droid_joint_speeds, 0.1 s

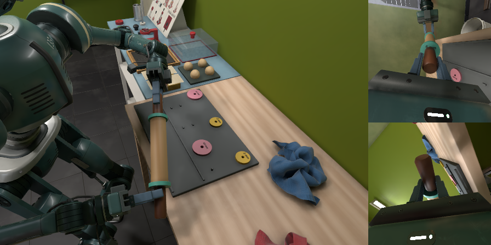R joints -23 22 -6 129 -137 18 -92, 426 -161 89, 89 44 -8, -24 32 -92, 29. L joints 29 61 -34 128 -73 45 -139, 381 90 188, 18 -91 -37, 9 39 -92, 32. Torso joints 359. Base. Camera 530 -461 655, -9 71 -70, 99 13 1

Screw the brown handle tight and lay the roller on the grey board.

[0.00, 0.00, 0.00, 0.00, 0.00, 0.00, 0.00, 0.84, 0.00, 0.00, 0.00, 0.00, 0.00, 0.00, 0.00, 0.61, 0.000, 0.000, 0.000, 0.00]
